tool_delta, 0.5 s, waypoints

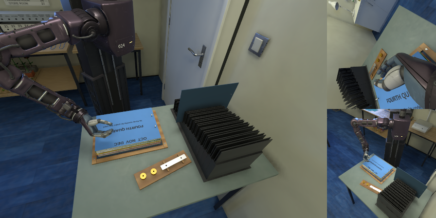R -191 497 391, 99 -4 11, 10 69 -72, 13, tips 13 27 104, 18 52 106, 4 52 105, -10 53 102, -23 54 92. Base. Camera 660, 4 70 72, 100 -6 0

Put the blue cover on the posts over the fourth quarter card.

R480423650529507436501t500500500i500500500m500500500r500500500l500500500 B500500500
